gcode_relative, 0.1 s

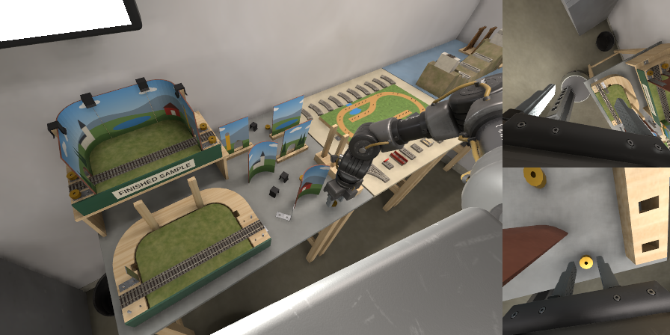R 400 -467 29, 0 0 -100, 6 -100 0, 38. L 330 401 498, 0 -1 -100, 82 -57 0, 110. Base. Head -23 52. Camera 119 -29 766, 57 -24 -79, -39 -92 0

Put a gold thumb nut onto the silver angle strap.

T1 G91 G1 X0.1 Y0.0 Z-2.9 A0.0 B0.0 C0.2 S38.3
